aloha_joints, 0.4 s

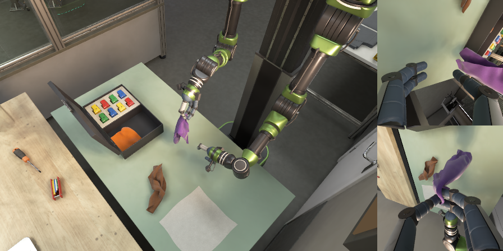R joints -24 -3 124 -14 -57 -157, 541 -43 1177, 40 18 -90, -91 -4 -41, 0, tips 0 -6 144, 12 7 145, -12 7 145. L joints 7 12 66 80 -87 91, 528 81 990, -5 -65 -76, 27 -74 62, 50, tips 0 34 145, 12 -33 147, -12 -33 146. Torso joints 841. Base. Camera 994 427 2084, -39 -39 -83, -74 68 3
[0.131, 0.206, 1.158, 1.392, -1.521, 1.587, 0.39, 0.000, 0.034, 0.145, 0.012, -0.033, 0.147, -0.012, -0.033, 0.146, -0.412, -0.049, 2.157, -0.245, -0.995, -2.742, 0.00, 0.000, -0.006, 0.144, 0.012, 0.007, 0.145, -0.012, 0.007, 0.145, 0.841, 0.000, 0.000, 0.000]

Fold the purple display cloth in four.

[0.052, 0.277, 1.097, 1.289, -1.360, 1.946, 0.39, 0.000, 0.034, 0.145, 0.012, -0.034, 0.147, -0.012, -0.033, 0.146, -0.412, -0.049, 2.157, -0.245, -0.995, -2.742, 0.00, 0.000, -0.006, 0.144, 0.012, 0.005, 0.145, -0.012, 0.007, 0.145, 0.841, 0.000, 0.000, 0.000]
